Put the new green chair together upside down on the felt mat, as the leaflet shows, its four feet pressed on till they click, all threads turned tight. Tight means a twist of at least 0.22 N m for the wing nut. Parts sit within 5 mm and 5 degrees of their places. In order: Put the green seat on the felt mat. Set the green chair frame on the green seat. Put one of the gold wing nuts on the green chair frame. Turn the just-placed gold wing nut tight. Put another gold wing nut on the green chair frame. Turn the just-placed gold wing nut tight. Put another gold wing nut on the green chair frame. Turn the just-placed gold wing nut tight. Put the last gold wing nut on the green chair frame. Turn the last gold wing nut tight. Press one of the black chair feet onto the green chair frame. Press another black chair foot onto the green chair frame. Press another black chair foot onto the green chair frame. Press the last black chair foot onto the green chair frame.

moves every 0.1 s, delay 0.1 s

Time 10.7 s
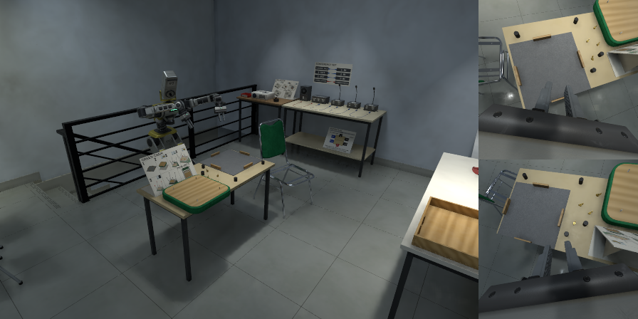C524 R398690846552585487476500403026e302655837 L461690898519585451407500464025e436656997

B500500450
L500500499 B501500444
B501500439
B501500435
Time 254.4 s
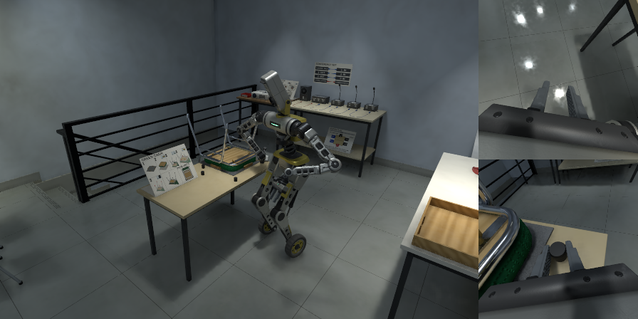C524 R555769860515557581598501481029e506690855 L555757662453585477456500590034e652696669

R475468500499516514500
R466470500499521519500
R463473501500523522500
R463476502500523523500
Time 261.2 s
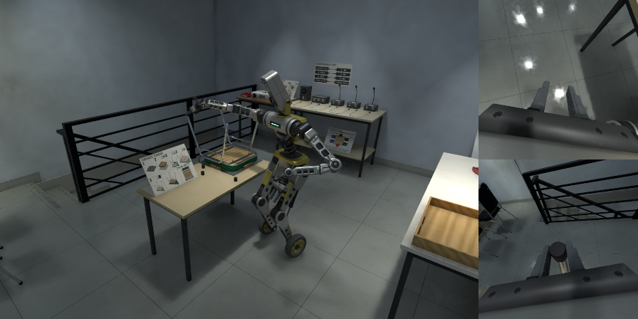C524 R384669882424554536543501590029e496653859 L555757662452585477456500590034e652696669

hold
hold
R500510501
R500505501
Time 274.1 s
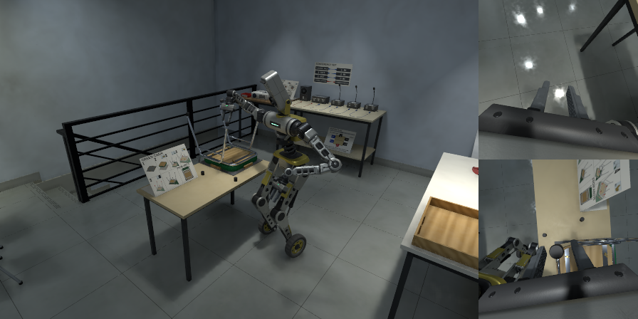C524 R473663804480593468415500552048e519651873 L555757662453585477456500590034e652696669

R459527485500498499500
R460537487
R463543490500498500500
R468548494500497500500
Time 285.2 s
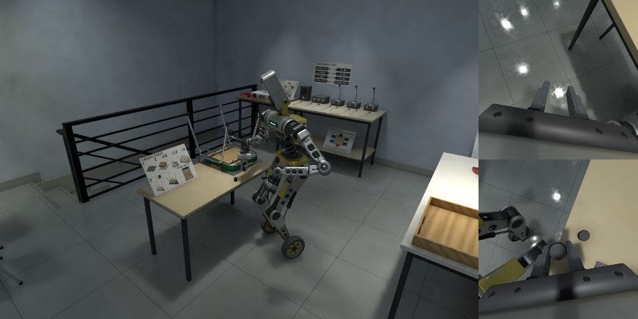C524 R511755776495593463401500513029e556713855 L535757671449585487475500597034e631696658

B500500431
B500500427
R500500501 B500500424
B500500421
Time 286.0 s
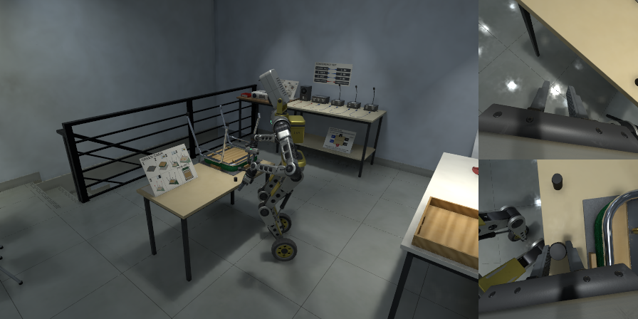C524 R525755809479593469417500556029e600713860 L499757704449585511521500598034e579696650

B500500423
B500500426
B500500429
B500500433
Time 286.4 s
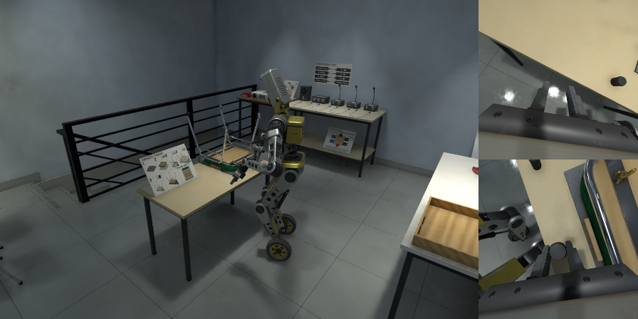C524 R537755823472593474433500574029e622713854 L487757727453585523543500590034e552696655

B500500438
B500500444
B500500450
B500500457
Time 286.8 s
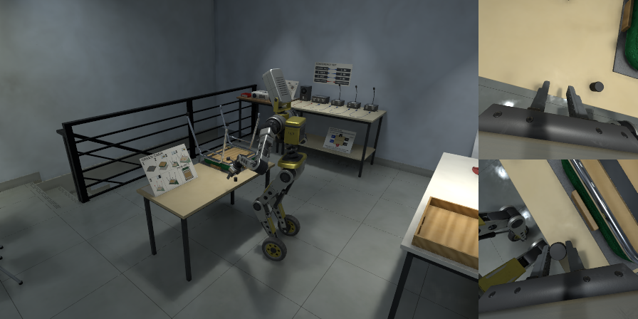C524 R551755833468593481450500587029e642713844 L482757749459585532562500579034e528696666

R499500499 B500500464
B500500471
L500500499 B500500479
B500500487
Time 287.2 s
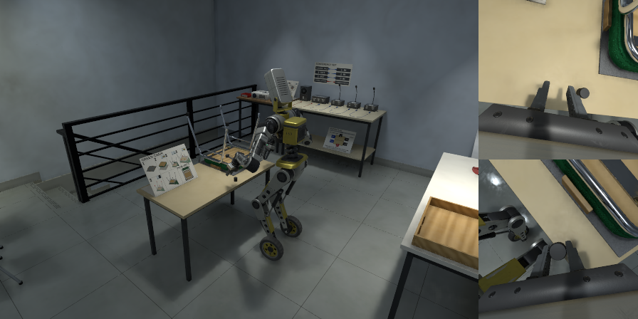C524 R557755836466593484459500591029e648713839 L481757760462585536569500572034e520696671

hold
hold
hold
R509499506498502503500
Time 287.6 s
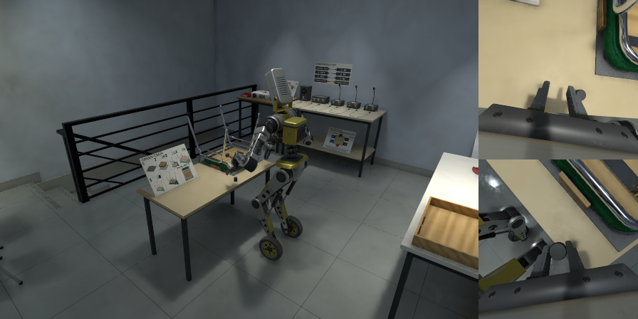C524 R559755836466593485461500592029e649713838 L480757762463585537571500571034e518696673

R518496514495504507500
R527491522493506509500
R532485528491508510500e541462494
R532477531490510510500e536464489
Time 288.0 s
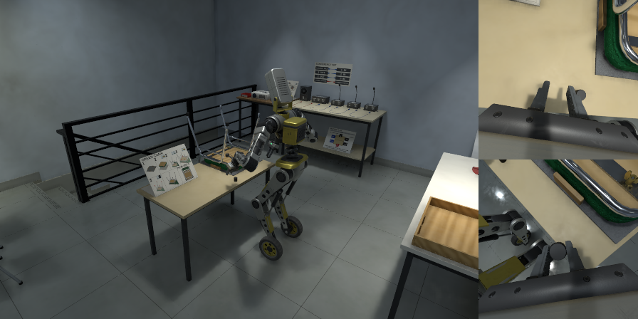C524 R566753842457588481466504594029e661704838 L481757762463585537571500571034e518696673

R530471532490511508500e527470488
R526464531490511505500e517478490
R522458530490511503500e507493489
R516454528490512501500e500502495
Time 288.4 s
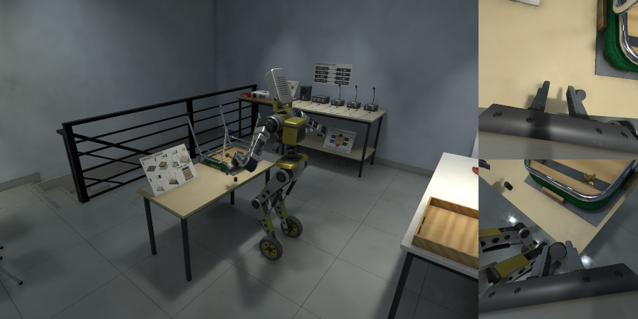C524 R581737858442578476482517597029e674690832 L480757762463585537571500571034e518696673

R511451526491512499500e499500507
R505449524493512497500 L500500501
R501447521494513495500
R496447519495513493500 L500500500
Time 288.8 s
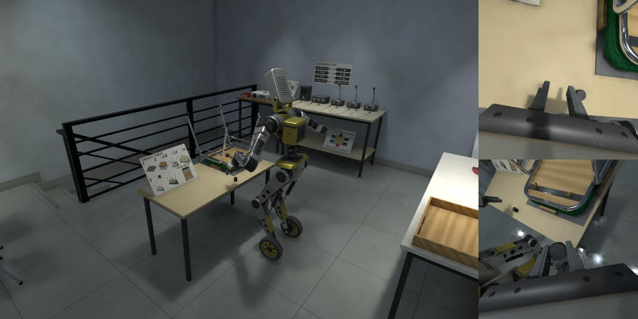C524 R585718868440576478499527596029e673689836 L480757762463585537571500571034e518696673

R491447518496514492500
R486448517498515491500
R483449515499515491500
R478450513501516490500
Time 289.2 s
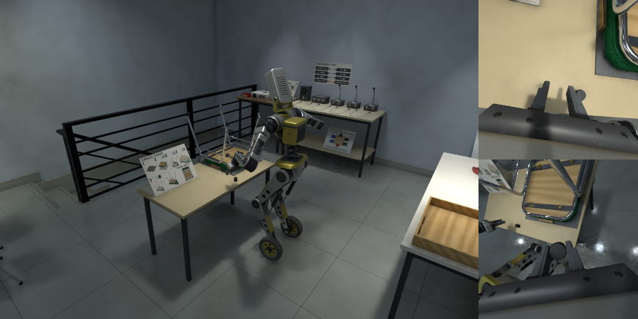C524 R581694876445582486522531592029e669680854 L480757762463585537571500571034e518696673

R473452512503517489500
R468456509505518489500
R464461507507519490500
R461468504509519491500
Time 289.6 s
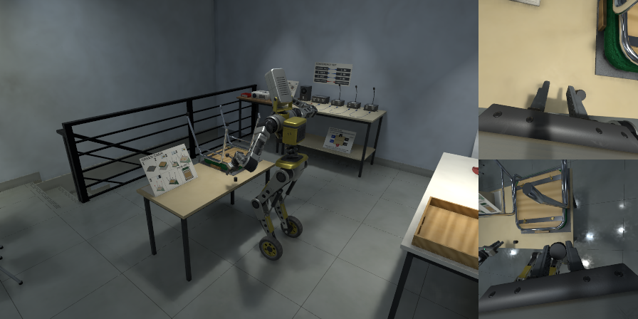C524 R569673881458591502550521584029e657656875 L481757762463585537571500571034e518696673

R461475502510518492500e449442517
R469484501509513494500
R479493500506508497500
R490497500503504499500
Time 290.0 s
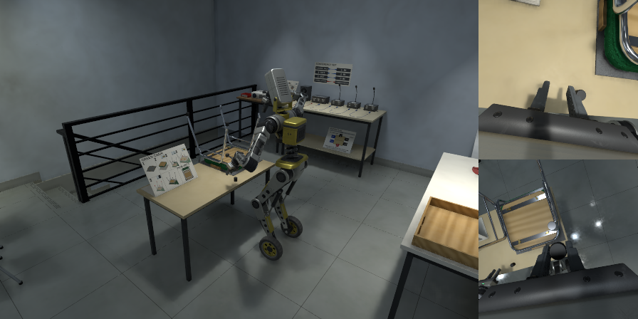C524 R553662882473593524571502570029e636631883 L480757762463585537571500571034e518696673

hold
hold
hold
R494502508
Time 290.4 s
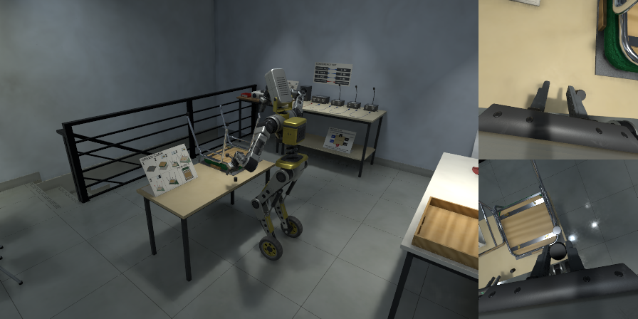C524 R551661882475593528574500568029e633628883 L480757762463585537571500571034e518696673

R488504515
R486506517
R488508514
R493510509
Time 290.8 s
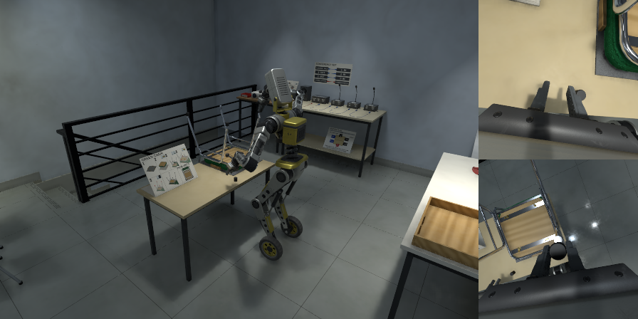C524 R547663887475593527574500568029e630628884 L480757762463585537571500571034e518696673

R497512504
R499512501
R500511500
R500507500
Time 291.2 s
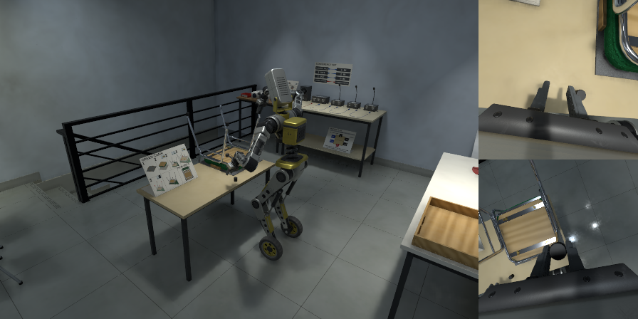C524 R545668890475593528574500568029e629629885 L481757762463585537571500571034e518696673

hold
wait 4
R500499500
hold
hold
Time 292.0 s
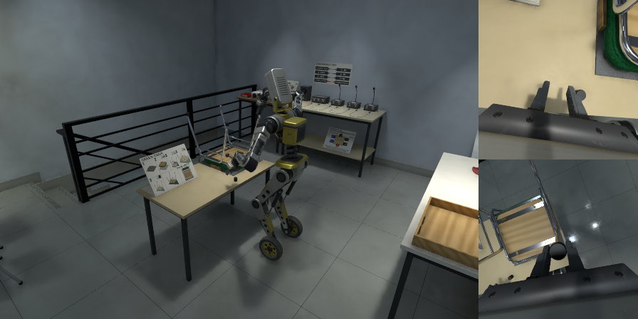C524 R545669890475593527574500568029e629629885 L480757762463585537571500571034e518696673

hold
R500504500
R500509500e500506502
R500510500
R500511500
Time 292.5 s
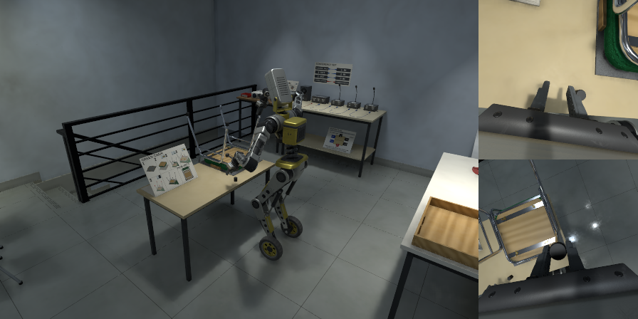C524 R544670890475593528574500568029e629630885 L481757762463585537571500571034e518696673

R500512500
hold
hold
R500507500
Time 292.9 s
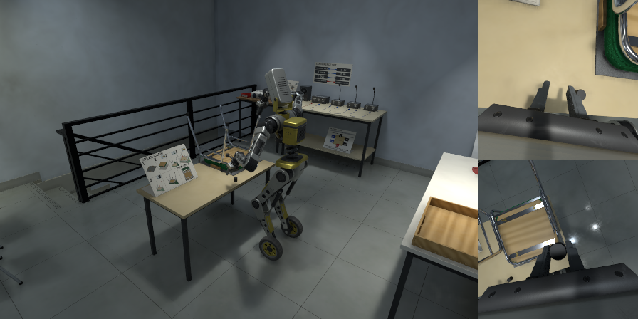C524 R545671890474592529574500567029e629630885 L481757762463585537571500571034e518696673

R500503500
R500500500
R500497500
R500496500
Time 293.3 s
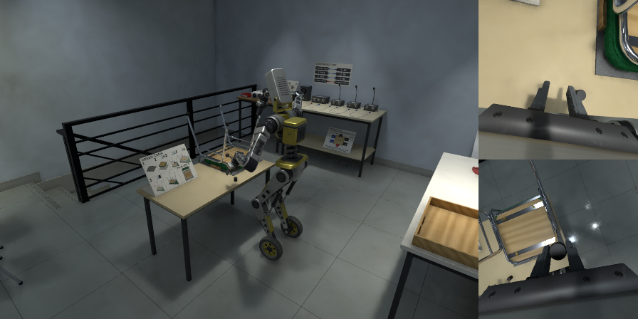C524 R545671890475593528574500568029e629630885 L480757762463585537571500571034e518696673

hold
hold
R500497500
R500499500500500501519
hold
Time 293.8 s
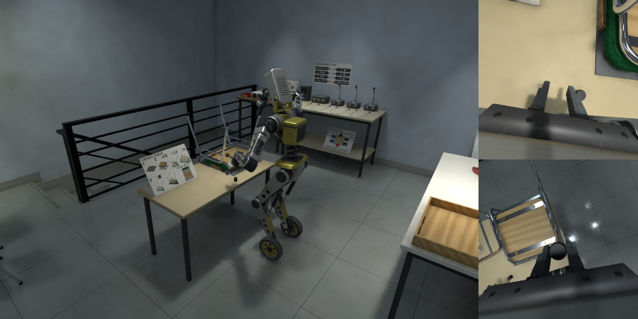C524 R544671890475593528574500568034e629630885 L480757762463585537571500571034e518696673

hold
hold
R500499499
R502490498
R503479497
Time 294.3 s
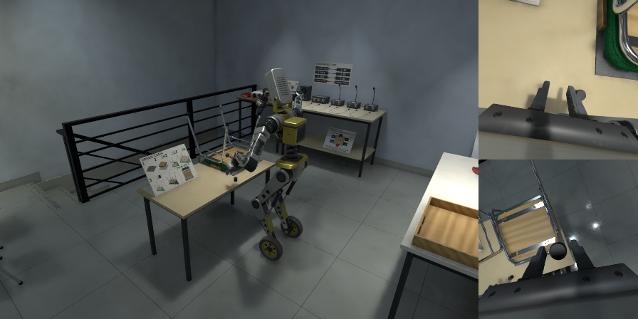C524 R544670890474593527574500568048e629630885 L480757762463585537571500571034e518696673

R504470496
R504467495e497490497
R504472496e497492498
R503480497e497493498
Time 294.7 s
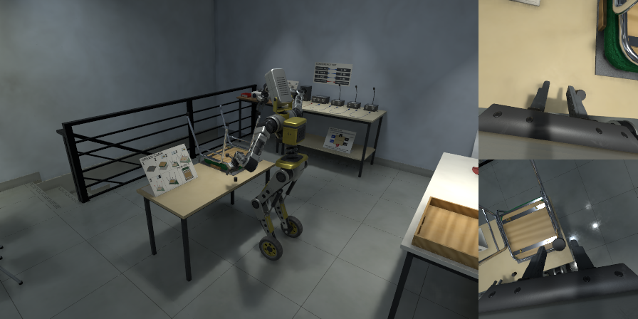C524 R546658888474593527574501568048e629626884 L480757762463585537571500571034e518696673

R501489498
R500497499
hold
hold
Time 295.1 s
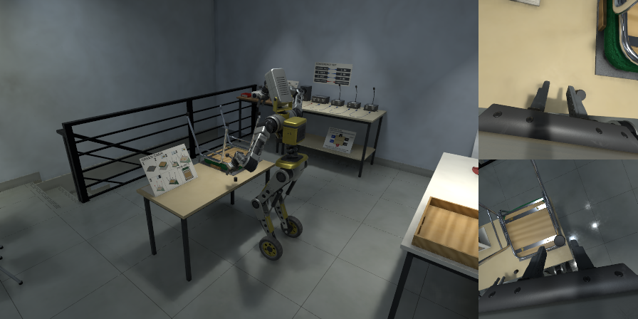C524 R547652887474593527574500568048e629624883 L480757762463585537571500571034e518696673

B500500502
B500500510
B500500522
R499500500 L500500499e504502500 B500500534
B500500544
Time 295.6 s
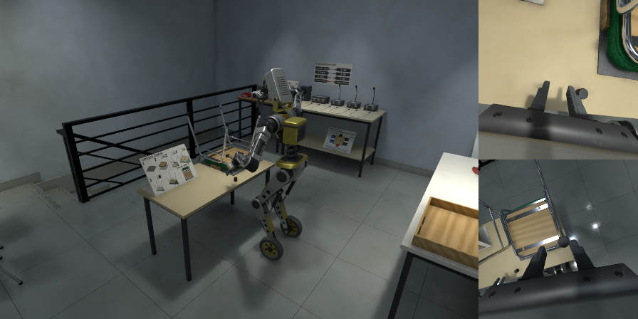C524 R543652886473593526571500570048e625624884 L481757758462585536568500573034e521696671

R499500499 L500500499 B500500553
B500500561
B500500567
R499500500 B500500572
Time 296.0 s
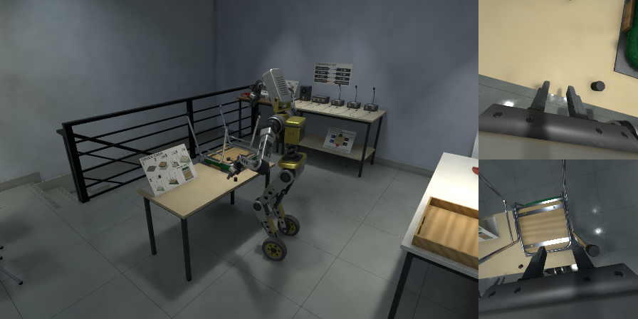C524 R521652875469593521557500582048e598624889 L484757738456585528554500584034e544696659

B500500574
B500500575
B500500575
B500500572
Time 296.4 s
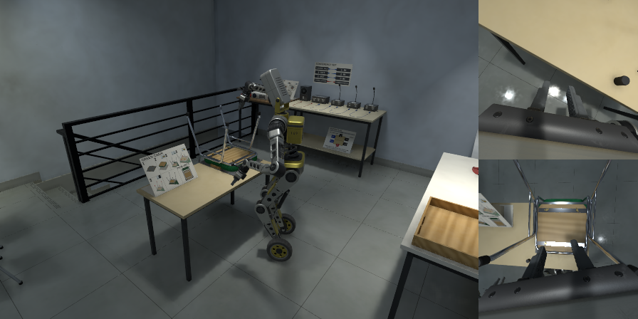C524 R500652859466593514540500592048e576624889 L491757718451585519535500593034e563696653

B500500567
B500500561
B500500553
B500500544
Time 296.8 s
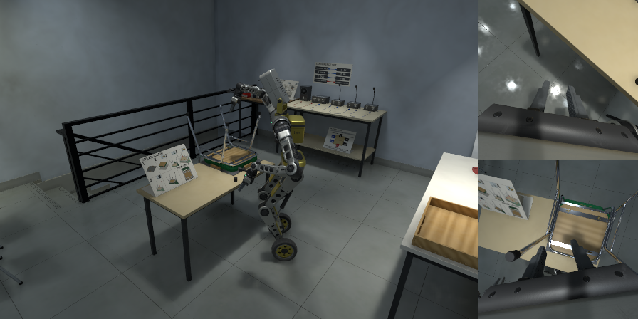C524 R482652839463593507519500598048e550624884 L503757698448585508515500599034e587696650

R501500501 B500500534
B500500523
L500500501 B500500511
R500500501 Le497499498
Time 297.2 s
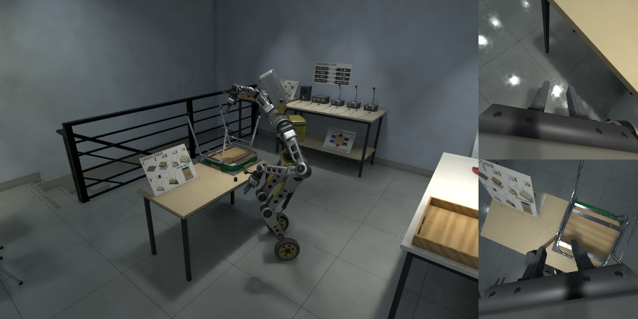C524 R474652827463593503508500600048e537624879 L511757690447585502504500600034e600696651

hold
L499500500
hold
hold
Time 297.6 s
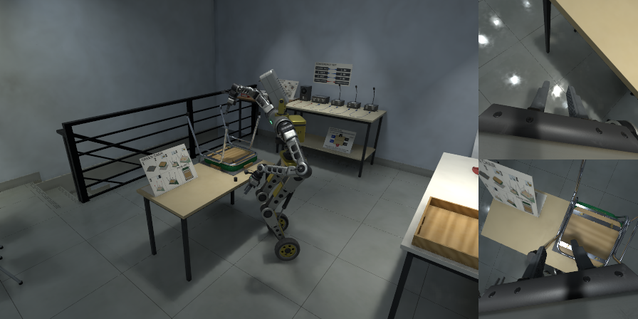C524 R474652826463593503508500600048e537624879 L511757690447585502504500600034e599696650

hold
B500500506
B500500521
R500500499 Le503503503 B500500539
L501500499 B500500550
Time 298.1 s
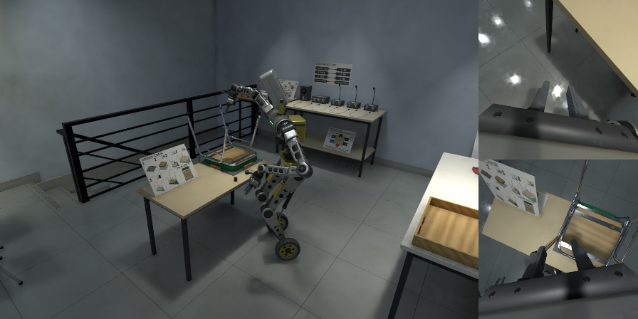C524 R472652823463593501505501600048e534624878 L513757688447585500501500600034e602696650

R500500499 B500500552
B500500544
B500500528
hold
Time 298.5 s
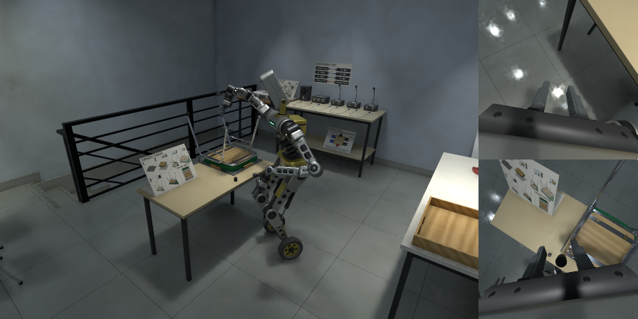C524 R465652805463593496490500600048e517624868 L526757677448585493486500599034e620696655

R500500502 L499500501e497498497
hold
R500500500
hold
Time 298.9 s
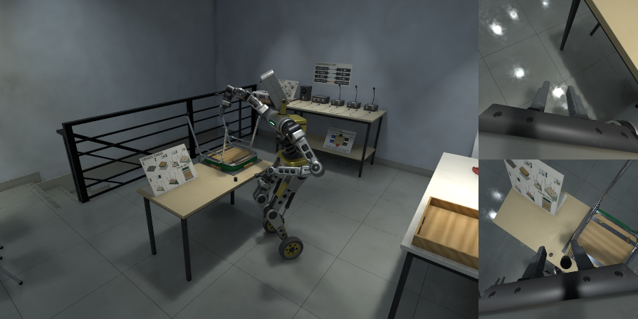C524 R464652804463593495489500599048e516624867 L527757676448585492484500599034e621696654

hold
hold
L500500500 B500500503
B500500514
B500500531
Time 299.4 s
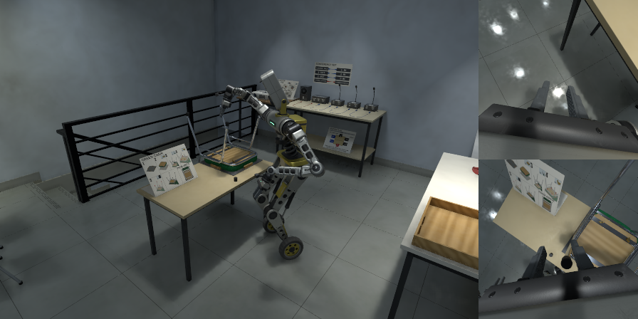C524 R464652802463593495488500599048e515624867 L528757676448585491483500599034e622696655

R500500499 Le503504505 B500500546
L501500499 B500500557
R500500499 B500500562
B500500560
